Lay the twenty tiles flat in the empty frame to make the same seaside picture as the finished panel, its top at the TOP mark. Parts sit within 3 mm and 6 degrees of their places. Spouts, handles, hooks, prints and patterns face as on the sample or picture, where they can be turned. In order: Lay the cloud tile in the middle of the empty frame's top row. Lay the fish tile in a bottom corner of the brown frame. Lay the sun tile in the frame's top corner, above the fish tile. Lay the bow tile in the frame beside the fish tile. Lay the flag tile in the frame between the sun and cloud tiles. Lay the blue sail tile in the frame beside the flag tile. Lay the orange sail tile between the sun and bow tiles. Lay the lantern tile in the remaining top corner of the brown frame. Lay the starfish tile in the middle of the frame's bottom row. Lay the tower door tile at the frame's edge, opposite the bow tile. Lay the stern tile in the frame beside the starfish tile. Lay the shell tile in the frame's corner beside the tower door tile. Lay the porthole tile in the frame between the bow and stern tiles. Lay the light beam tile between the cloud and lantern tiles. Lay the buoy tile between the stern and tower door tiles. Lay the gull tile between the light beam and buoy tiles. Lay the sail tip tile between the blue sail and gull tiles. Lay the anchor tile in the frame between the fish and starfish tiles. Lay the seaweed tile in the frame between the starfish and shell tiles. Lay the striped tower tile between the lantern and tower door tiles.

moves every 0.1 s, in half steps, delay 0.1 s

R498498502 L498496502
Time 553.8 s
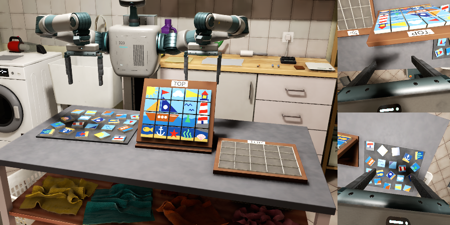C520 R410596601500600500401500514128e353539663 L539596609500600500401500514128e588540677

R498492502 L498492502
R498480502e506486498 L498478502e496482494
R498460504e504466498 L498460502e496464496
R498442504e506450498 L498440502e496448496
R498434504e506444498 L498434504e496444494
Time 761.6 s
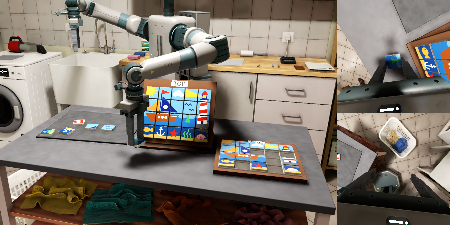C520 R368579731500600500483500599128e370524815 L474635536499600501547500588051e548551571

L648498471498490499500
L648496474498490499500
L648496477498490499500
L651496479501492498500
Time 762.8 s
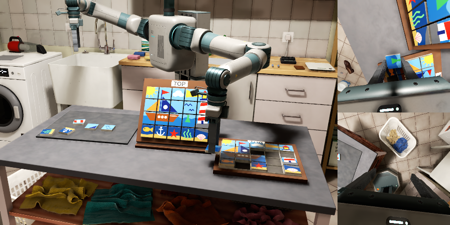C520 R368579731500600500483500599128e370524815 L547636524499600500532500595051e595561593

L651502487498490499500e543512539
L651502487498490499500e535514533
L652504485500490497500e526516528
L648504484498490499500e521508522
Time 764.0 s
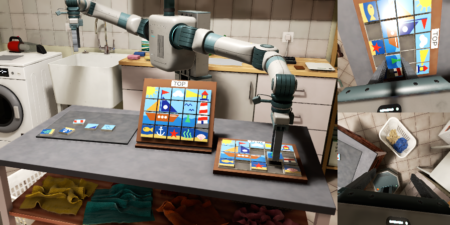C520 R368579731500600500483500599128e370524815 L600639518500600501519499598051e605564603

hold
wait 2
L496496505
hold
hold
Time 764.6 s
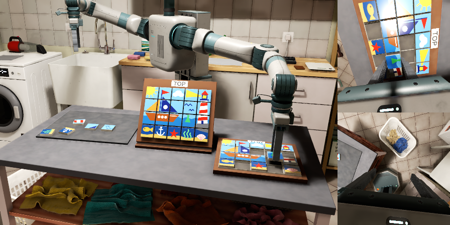C520 R368579731500600500483500599128e370524815 L600640518500600501519499598051e605564603

hold
hold
L500504503
L501512506
L501516506
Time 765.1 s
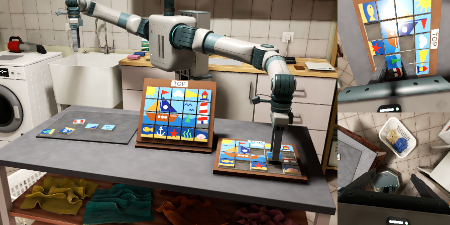C520 R368579731500600500483500599128e370524815 L599640519500600501519499598051e606564603

L500516503499500502500
L500514503
L502512501
L500508503
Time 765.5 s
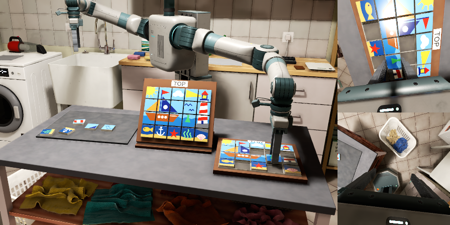C520 R368579731500600500483500599128e370524815 L599643519500600500519500598051e606565603

L500504503500500500510
L500500503500500500509
hold
hold
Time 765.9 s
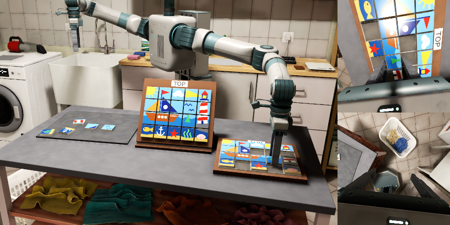C520 R368579731500600500483500599128e370524815 L599644519500600500519500598060e606565603

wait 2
L500484503
L496472502500502500500
L475462506500506500500
L447462509500512500500
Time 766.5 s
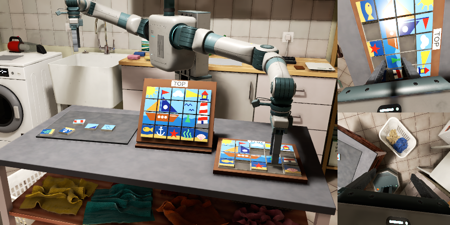C520 R368579731500600500483500599128e370524815 L599642519500600500520500598060e606565603

L415468514500520500500
L390476517500524500500e493496492
L371480518500528500500e486502486
L361484518500530500500
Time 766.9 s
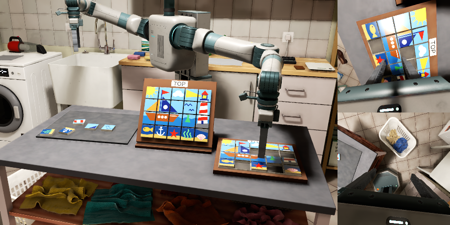C520 R368579731500600500483500599128e370524815 L585637521500600500530500595060e606564603

L357486520500530500500
L356488521500530500500
L356490524502530501500
L356490524500530503500
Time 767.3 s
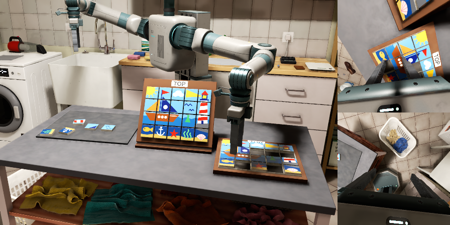C520 R368579731500600500483500599128e370524815 L562635523501600500546500589060e602563599

L355492526500530503500
L355492526500530503500
L355494526502530501500
L355494526500530500500
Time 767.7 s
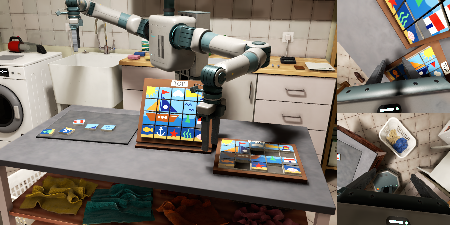C520 R368579731500600500483500599128e370524815 L538635527500600500560500580060e594560592

L356494524500530500500
L356494524499530502500
L355496523500530503500
L355496523502530501500
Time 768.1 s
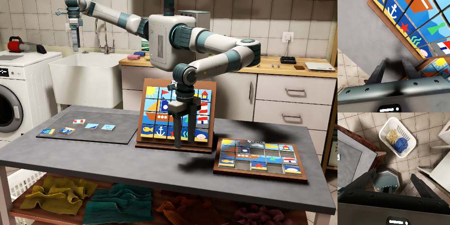C520 R368579731500600500483500599128e370524815 L514634530501600500573500568060e582557584

L355496523502530501500
Re500500497 L356496524500530500500e387478456
L356498527499530502500e387478462
L358498531499530502500e384476467
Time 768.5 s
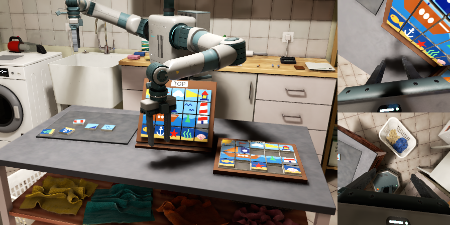C520 R368579731500600500483500599128e370524815 L491634534501600501584499555060e566554576

L358498538499530502500
L360498545500530500500
L364500556500530500500
L370500568499530502500
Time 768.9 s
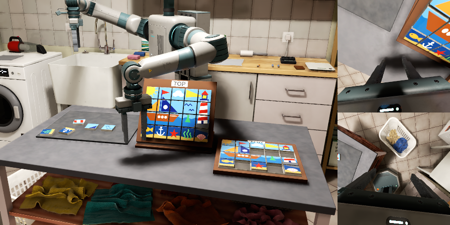C520 R368579731500600500483500599128e370524815 L467634539501600500592499540060e547550571

L380502584500530503500e401494493
L395502598499530502500e413490497
L412502614500530500500e426490500
L428504627500530500500e438494502
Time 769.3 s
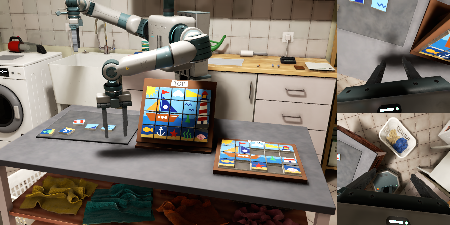C520 R368579731500600500483500599128e370524815 L448635553501600500597499524060e531549570

L443506636502530501500e445496502
L456508639502530501500e449496503
L467508642502530501500
L471512643502530501500
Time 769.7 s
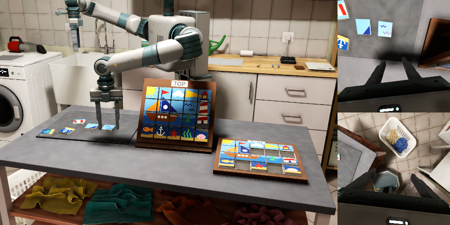C520 R368579731500600500483500599128e370524815 L438636574500600500600500507060e522548570

L475514631502530501500
L478514612500528500500
L483516583500524500500
L488518557500520500500
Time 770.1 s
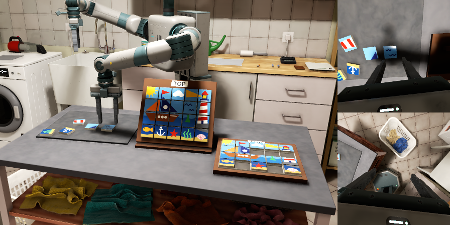C520 R368579731500600500483500599128e370524815 L434639595500600500600500490060e513549571

L494514533
hold
hold
hold
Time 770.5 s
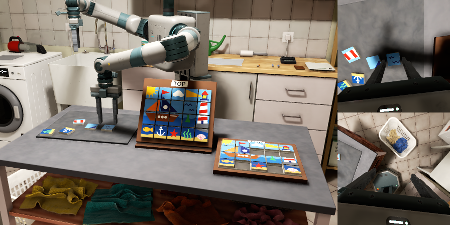C520 R368579731500600500483500598128e370524815 L432641600500600500599500483060e509550571

hold
hold
hold
L501498498
L502498497
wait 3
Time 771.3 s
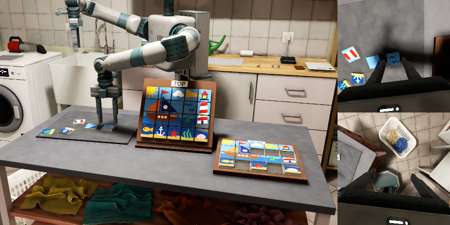C520 R368579731500600500483500599128e370524815 L432641600500600500599500483060e509550571

L500510503e494500501
L502520504e492504501
L501528506
L500526503
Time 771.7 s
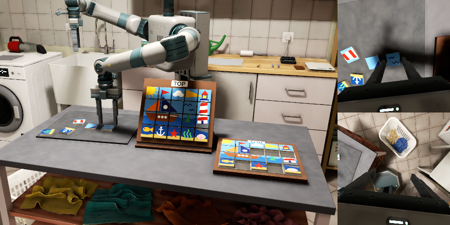C520 R368579731500600500483500599128e370524815 L432643600500600500599500483060e509550571

L502524501
L502518501
hold
hold
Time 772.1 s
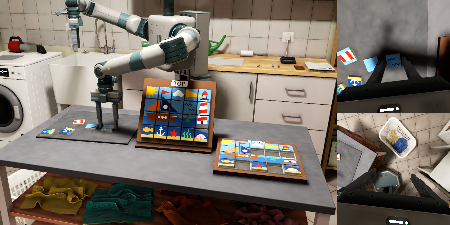C520 R368579731500600500483500599128e370524815 L432647600500600500599500483060e508552571

hold
L502498501500500500484
hold
hold
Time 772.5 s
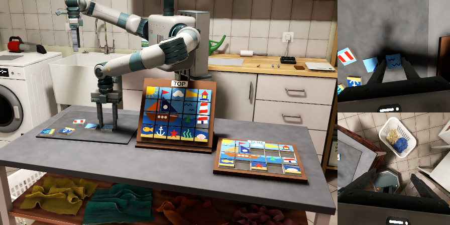C520 R368579731500600500483500599128e370524815 L432647600500600500599500483051e507552572

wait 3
L502482501500500500504
L502468497
L508458481500490500500
L513460457500480500500
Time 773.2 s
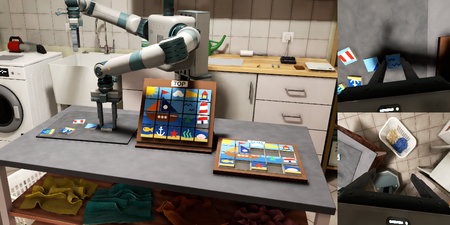C520 R368579731500600500483500599128e370524815 L432646600500600500599500483051e508551571

L519466428500466500500
L522474408500458500500e546492493
L523480391500452500500e545492495
L525482382500448500500e539494495
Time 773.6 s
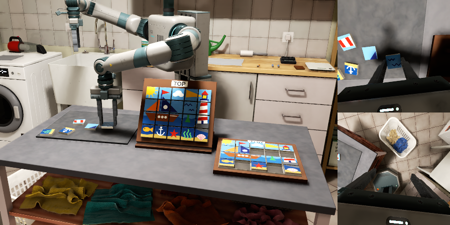C520 R368579731500600500483500599128e370524815 L435640591500600500600500498051e514550570

L528486377500448500500e538498497
L531486377500448500500
L540490379497448500500
L547488382497448500500
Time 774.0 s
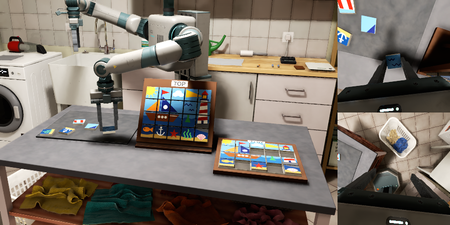C520 R368579731500600500483500599128e370524815 L439638571500600501596499527051e521549570

L558488388497448500500
L569490394498448499500e546502500
L581492404498448499500e548502500
L592492412498448499500e557502502
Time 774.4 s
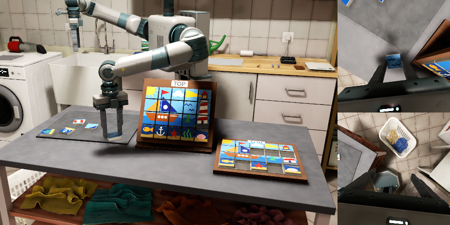C520 R368579731500600500483500599128e370524815 L447636552500600501584500554051e529550570

L601492424500448500500e566502504
L608494435499450502500
L615494448499450502500
L620494457498448499500
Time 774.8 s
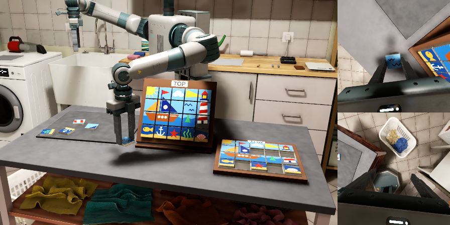C520 R368579731500600500483500599128e370524815 L463636538500600501565499576051e540550570

L624494466498448499500
L625494474501448498500
L627496478500448500500
L626496482500448500500
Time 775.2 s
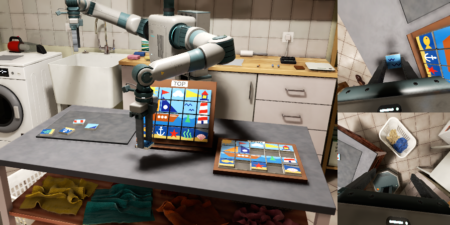C520 R368579731500600500483500599128e370524815 L483635532500600500540500592051e556552573

L628498486498448499500
L628496489501450498500
L628496489501448498500
L628496489500448500500
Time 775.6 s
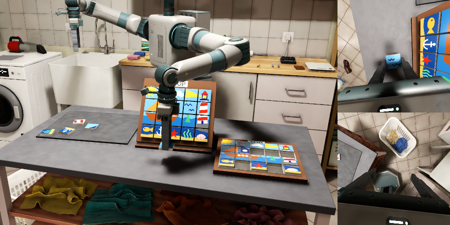C520 R368579731500600500483500599128e370524815 L503635529500600500511500599051e572555579

L628498489498448499500e575520544
L630498490498448499500e572524544
L629498492500450500500e566524542
L627498494500448500500e564524545
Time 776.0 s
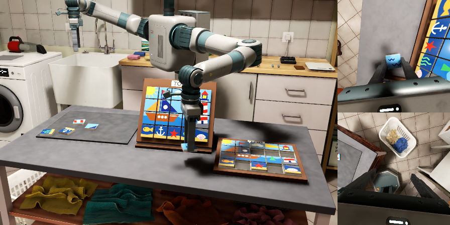C520 R368579731500600500483500599128e370524815 L524635527500600500482500598051e585558586

L628500496500448500500
L628500499500448500500
L628500502500450500500
L629500508501450498500
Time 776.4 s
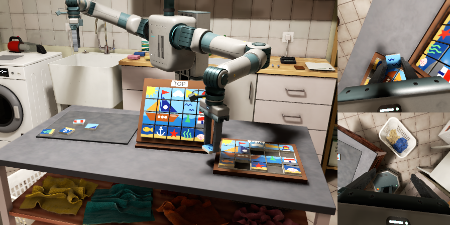C520 R368579731500600500483500598128e370524815 L545636525499600500454500589051e596561594

L628500512500448497500e552518551
L628500515500448497500e549520551
L628500519498448499500
L628502522500448500500
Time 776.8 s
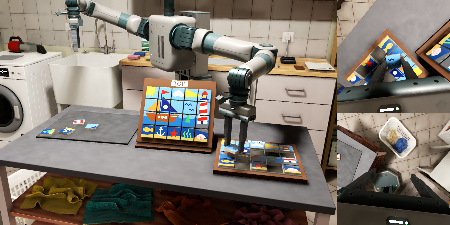C520 R368579731500600500483500599128e370524815 L566636526500600500430500572051e605564602

L628504525500448500500
L624506524500448500500e537512547
L614506521498448499500e530512539
L598508518498450499500e524514534
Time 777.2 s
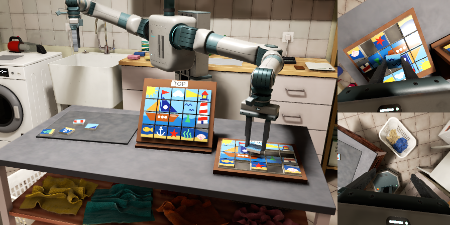C520 R368579731500600500483500599128e370524815 L587637530499600500412499548051e612566611

L574508515498458499500
L553508511500466500500
L531506506500480500500
hold
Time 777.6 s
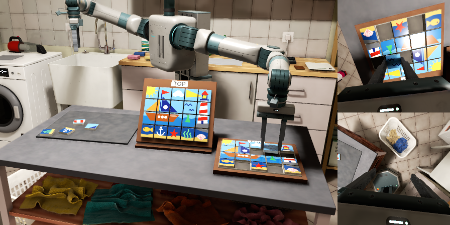C520 R368579731500600500483500599128e370524815 L601639532500600500403500525051e616568616

hold
hold
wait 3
L499496504
hold
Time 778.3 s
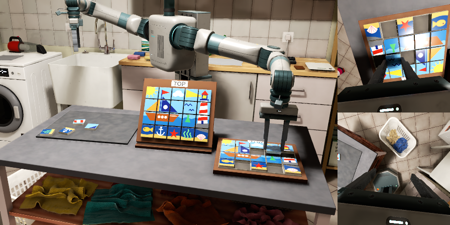C520 R368579731500600500483500598128e370524815 L602640532500600500402500520051e616568616

hold
hold
L500504503500498500500
L499510504
L498516503
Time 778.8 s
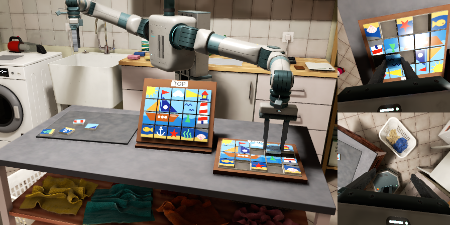C520 R368579731500600500483500599128e370524815 L602640533500600500402500520051e616568617

L499518502
L500516503
L500512503
L500508503
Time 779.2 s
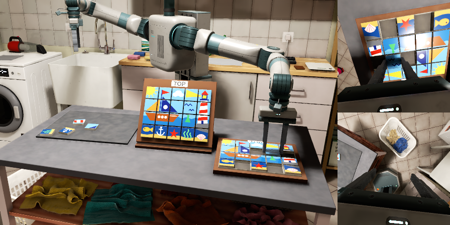C520 R368579731500600500483500599128e370524815 L602643533500600500402500520051e616569616

L500504503500500500510
L500502503500500500509
hold
hold
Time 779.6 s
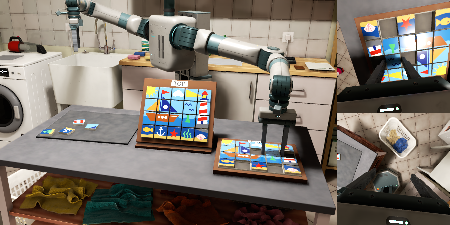C520 R368579731500600500483500599128e370524815 L602644533500600500402500520060e616569616

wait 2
L500484503
L496470502
L476462499
L448462495500498500500
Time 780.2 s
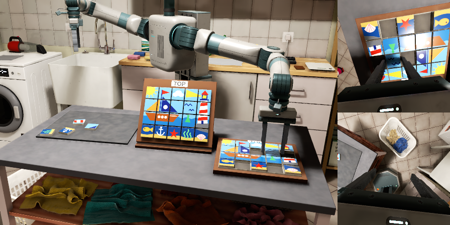C520 R368579731500600500483500599128e370524815 L602642533500600500402500520060e616569616

L413468490e480496471
L389474486500498500500
L371482482500498500500
L361484482
